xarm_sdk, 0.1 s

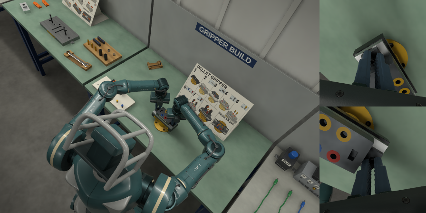R 526 -103 111, 1 0 -100, 44 -90 0, 8. L 578 28 110, -1 0 -100, 44 -90 0, 9. Base. Camera -185 -212 1253, 55 17 -82, 44 -89 11
right.set_servo_cartesian([526.1, -102.6, 110.6, -179.9, -0.4, 26.2])
right.set_gripper_position(58)
left.set_servo_cartesian([578.3, 28.2, 109.5, -179.7, 0.3, 26.1])
left.set_gripper_position(67)
base.move(0.0, 0.0, 0.0)

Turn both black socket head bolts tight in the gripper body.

right.set_servo_cartesian([525.6, -101.8, 110.7, -179.7, -0.2, 26.1])
right.set_gripper_position(0)
left.set_servo_cartesian([579.1, 28.4, 109.5, -179.7, 0.2, 26.1])
left.set_gripper_position(2)
base.move(0.1, 0.1, 0.0)
